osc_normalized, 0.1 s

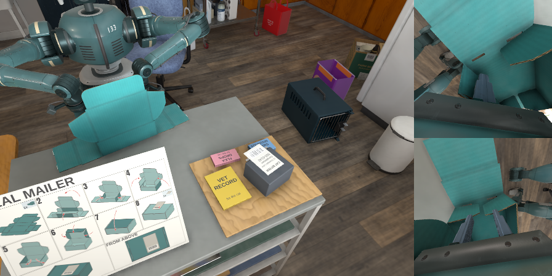R 483 -122 80, -8 11 -99, -99 -9 7, 44. L 409 47 36, 2 -31 -95, 81 -55 20, 0. Base. Camera 1296 -28 757, -63 29 -72, 41 91 0

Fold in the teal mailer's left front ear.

[0.000, 0.000, 0.000, 0.000, 0.000, 0.000, 0.20, 0.062, 0.015, 0.005, 0.010, -0.003, 0.000, 0.98, 0.000, 0.000, 0.000]
